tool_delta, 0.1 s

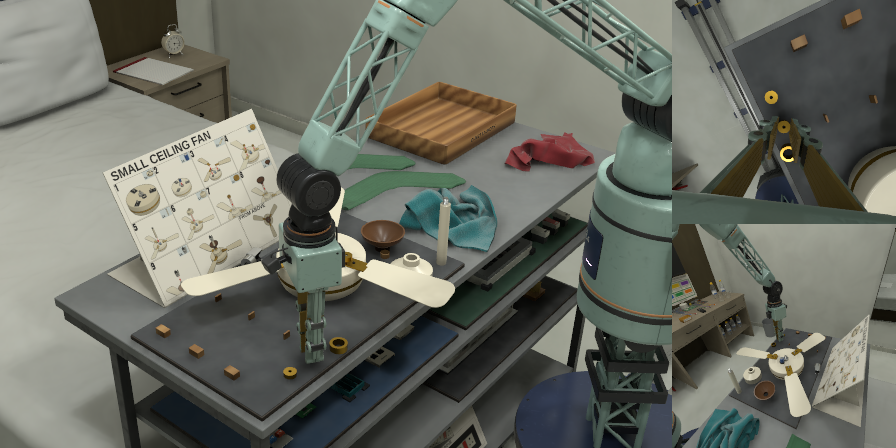R -45 1036 1303, 0 100 0, -32 0 95, 23. Base. Camera 1885, 0 51 86, 100 0 0

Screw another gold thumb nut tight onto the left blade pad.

R498505483500500492487 B500500500
